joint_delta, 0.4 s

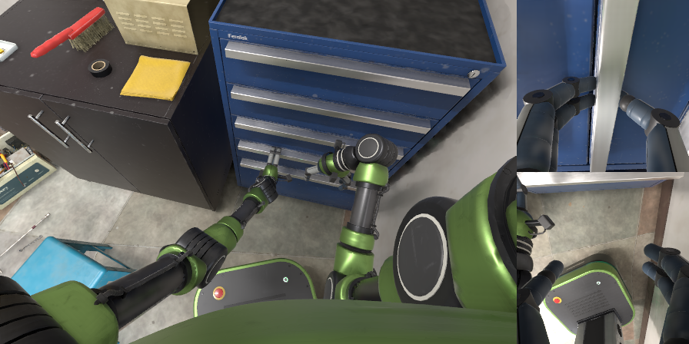R joints 24 -9 126 43 -109 103, 396 -287 255, 6 -3 -100, -37 -93 0, 94, tips 0 -56 146, 12 55 147, -12 55 147. L joints -43 21 41 -38 -22 49, 613 -182 121, 91 -41 -7, -6 3 -100, 10, tips 0 14 143, 12 -14 143, -12 -14 144. Torso joints 351. Base. Camera 94 -13 979, 46 -8 -89, -18 -98 0

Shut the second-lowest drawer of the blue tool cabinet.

R500500500500500500499t500500500i500499500m500500500 L499498506521489481504t500503500i500498500m500498500 B500500500
